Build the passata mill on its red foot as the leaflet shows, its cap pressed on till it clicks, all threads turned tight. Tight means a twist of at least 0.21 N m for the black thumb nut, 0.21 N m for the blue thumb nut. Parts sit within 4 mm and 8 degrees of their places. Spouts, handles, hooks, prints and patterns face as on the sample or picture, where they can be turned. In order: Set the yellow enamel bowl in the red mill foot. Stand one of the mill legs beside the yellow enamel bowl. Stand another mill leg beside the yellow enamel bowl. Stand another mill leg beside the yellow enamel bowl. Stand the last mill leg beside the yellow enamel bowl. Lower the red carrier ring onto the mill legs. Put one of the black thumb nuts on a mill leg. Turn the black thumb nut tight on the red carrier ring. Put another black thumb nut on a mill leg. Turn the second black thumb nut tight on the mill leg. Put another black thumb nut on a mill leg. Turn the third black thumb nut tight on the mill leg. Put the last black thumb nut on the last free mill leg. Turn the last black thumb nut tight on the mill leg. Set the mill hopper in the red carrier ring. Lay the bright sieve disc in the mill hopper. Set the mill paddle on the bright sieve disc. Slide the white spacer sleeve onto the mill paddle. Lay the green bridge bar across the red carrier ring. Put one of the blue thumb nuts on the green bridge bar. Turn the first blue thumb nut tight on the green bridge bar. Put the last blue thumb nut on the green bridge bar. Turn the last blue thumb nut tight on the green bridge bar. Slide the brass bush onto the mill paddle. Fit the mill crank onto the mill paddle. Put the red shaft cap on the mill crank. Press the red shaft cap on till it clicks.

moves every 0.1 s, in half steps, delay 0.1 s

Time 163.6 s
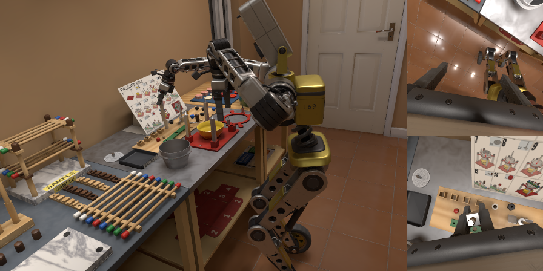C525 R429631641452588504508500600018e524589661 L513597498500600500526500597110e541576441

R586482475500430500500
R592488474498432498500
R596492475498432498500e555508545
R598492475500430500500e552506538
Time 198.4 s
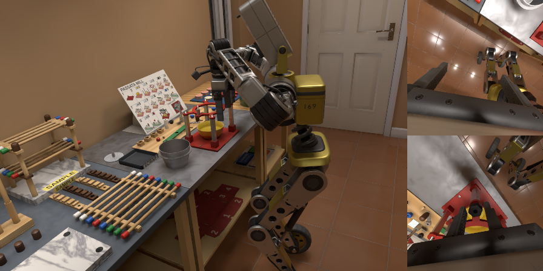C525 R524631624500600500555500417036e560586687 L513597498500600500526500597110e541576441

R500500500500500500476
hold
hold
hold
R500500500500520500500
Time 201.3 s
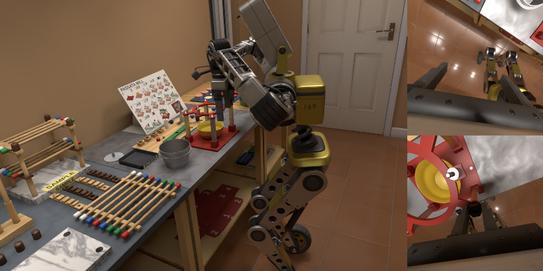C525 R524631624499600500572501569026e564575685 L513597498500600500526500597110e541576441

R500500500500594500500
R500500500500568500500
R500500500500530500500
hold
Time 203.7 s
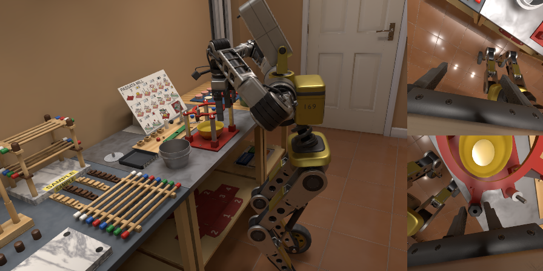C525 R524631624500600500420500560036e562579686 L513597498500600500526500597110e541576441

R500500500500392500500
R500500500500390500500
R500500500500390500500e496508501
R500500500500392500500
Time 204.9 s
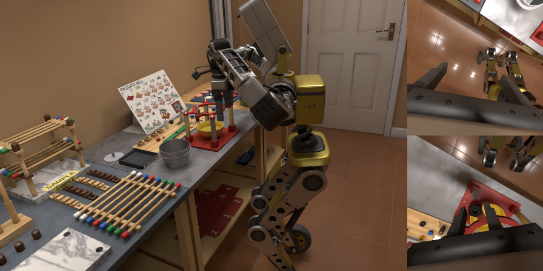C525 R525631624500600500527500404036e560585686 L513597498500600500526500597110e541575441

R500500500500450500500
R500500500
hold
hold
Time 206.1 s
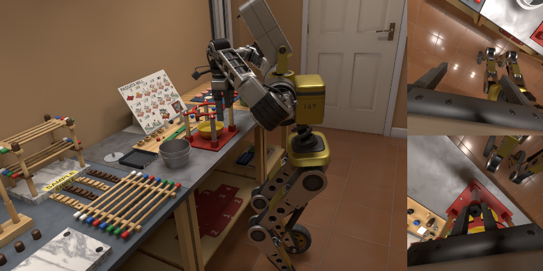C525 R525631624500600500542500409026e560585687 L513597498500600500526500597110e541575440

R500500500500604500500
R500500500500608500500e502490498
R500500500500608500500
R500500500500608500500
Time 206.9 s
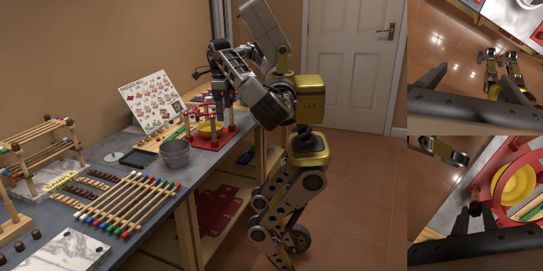C525 R524631624500600500405500469026e561582686 L513597498500600500526500597110e541575440

R500500502500610500500
R500500500502610500500
R500500500502608500500e502488498
R500500500500608500500
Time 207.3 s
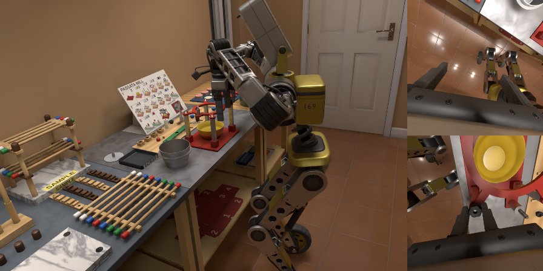C525 R524631624500600499413500550026e562580686 L513597498500600500526500597110e541576441

R500500502500610500500
R500500502500610500500e505488497
R500500500502608500500
R500500500502608500500
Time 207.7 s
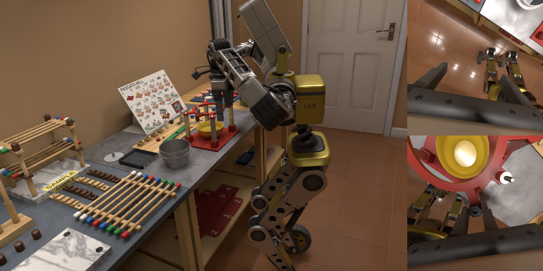C525 R524631624500600499469501595026e563578686 L513597498500600500526500597110e541575440

R500500500500610500500e505488497
R502500500500610500500
R502500500500598500500
R500500500500578500500
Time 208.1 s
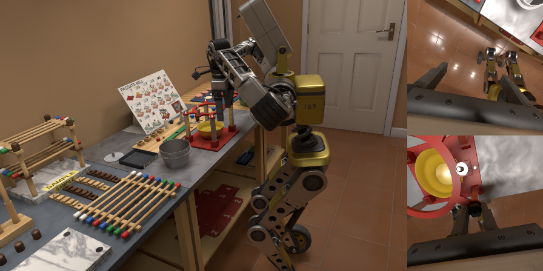C525 R524631624499600500557501582026e564576685 L513597498500600500526500597110e541576441

R500500500500552498500
R500500500500524500500
R500500500500506500500
hold
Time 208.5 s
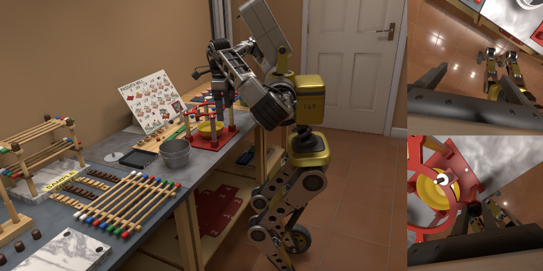C525 R524631624499600500580501560026e564575685 L513597498500600500526500597110e541575441

hold
R500500500500500500510
hold
hold
hold
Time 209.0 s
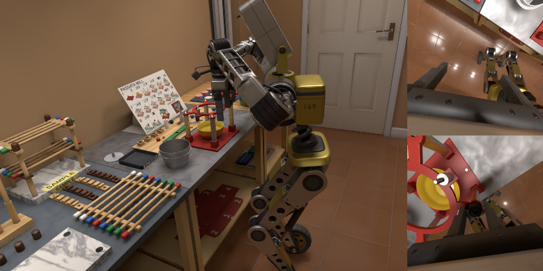C525 R524631624499600500580501560036e564575685 L513597498500600500526500597110e541575441

R500500500500486500500
R500500500500464500500e500500500
R500500500500436500500
R500500500500410500500
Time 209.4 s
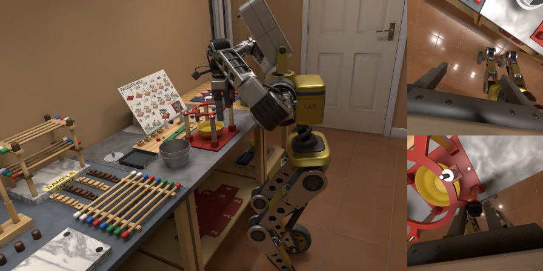C525 R524631624499600500572501570036e564575685 L513597498500600500526500597110e541575441

R500500500500396500500e498506502
R500500500500392500500
R500500500500392500500
R500500500500392500500e498508502
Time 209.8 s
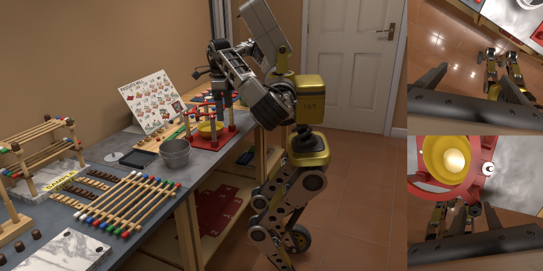C525 R524631624500600499495500600036e563577685 L513597498500600500526500597110e541575440

R500500500500392500500
R500500500500390500500
R500500500500390500500e499506504
R500500500500392500500
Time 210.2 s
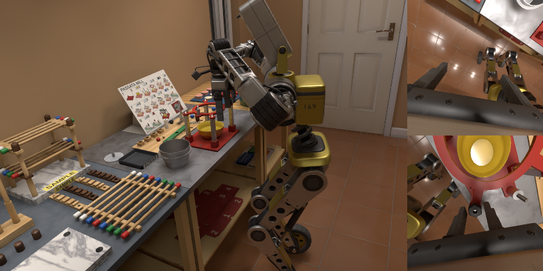C525 R524631624500600500422500563036e562579686 L513597498500600500526500597110e541576441

R500500500500392500500
R500500500500392500500
R500500500500392500500e498506502
R500500500500390500500
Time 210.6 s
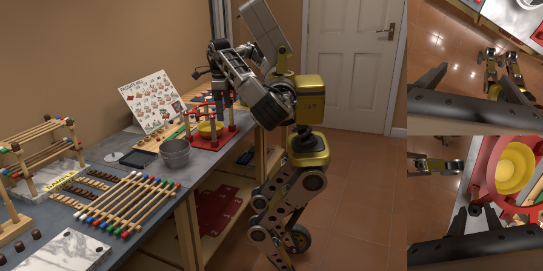C525 R524631624500600500401500485036e561581686 L513597498500600500526500597110e541575441

R500500500500390500500
R500502500500392500500e500506502
R500500500500392500500
R500500500500390500500
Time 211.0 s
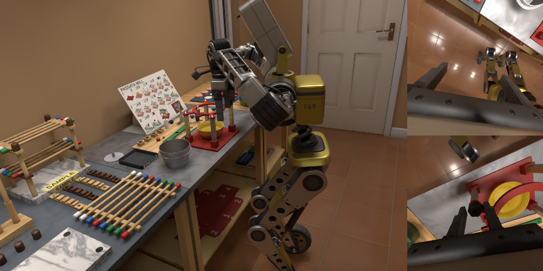C525 R524632624500600500436500423036e561583686 L513597498500600500526500597110e541576440

R500500500500402500500
R500500500500424500500e500500500
R500500500500452498500
R500500500500480500500
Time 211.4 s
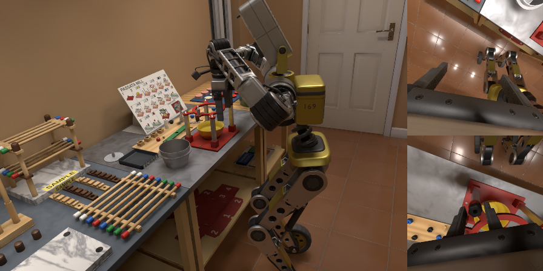C525 R524631624500600500507500400036e560584686 L513597498500600500526500597110e541576441

R500500500500496500500
hold
hold
R500500500500500500476
hold
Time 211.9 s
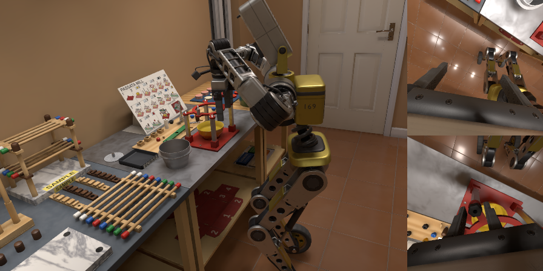C525 R524631624500600500512500401036e560584686 L513597498500600500526500597110e541576441

hold
hold
R500500500500514500500
R500500500500540500500
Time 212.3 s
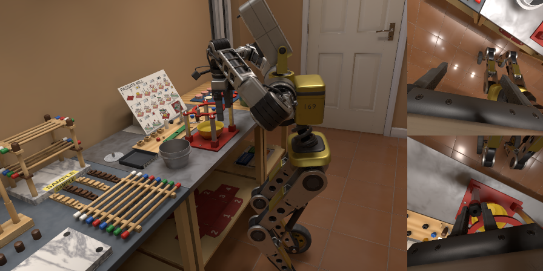C525 R524631624500600500512500401026e560584686 L513597498500600500526500597110e541576441

R500500500500568500500
R500500500500592500500
R500500500500604500500e504488499
R500500500500608500500
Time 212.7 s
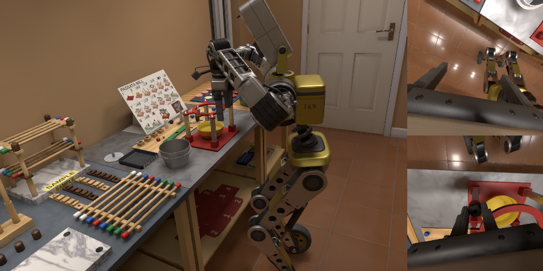C525 R524631624500600500474500403026e560584686 L513597498500600500526500597110e541576441

R500500500500608500500
R500500500500610500500
R500500500500610500500e506488499
R500500500500608500500
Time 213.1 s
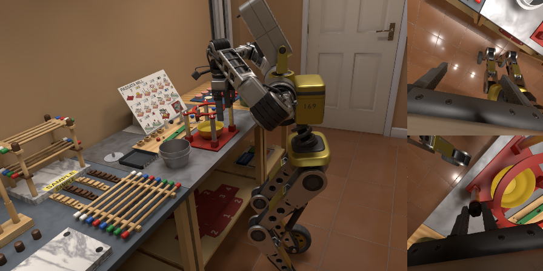C525 R524631624500600500411500453026e561582686 L513597498500600500526500597110e541575440

R500500500500608500500
R500500500500610500500
R500500500500610500500e506488499
R500500500500608500500
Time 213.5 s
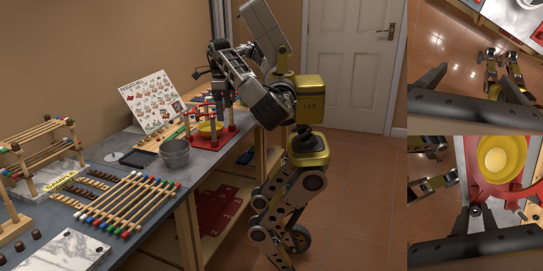C525 R524632624500600499410500544026e562580686 L513597498500600500526500597110e541575440

R500500500500608500500
R500500500500610500500e504490499
R500500500500610500500
R500500500500608500500
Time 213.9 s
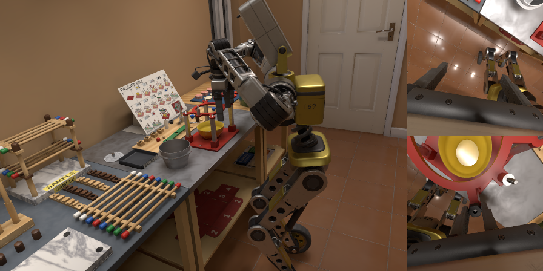C525 R524632624500600499473500596026e563578686 L513597498500600500526500597110e541575441

R500500500500608500500e503488496
R500500500500610500500
R500500500500610500500
R500500502500608500500e505488497
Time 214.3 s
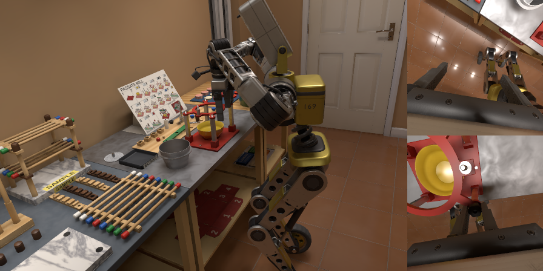C525 R524632624499600500543500590026e564576685 L513597498500600500526500597110e541575441

R500500502500598500500
R500500500500580500500
R500500500500554500500
R500500500500526500500
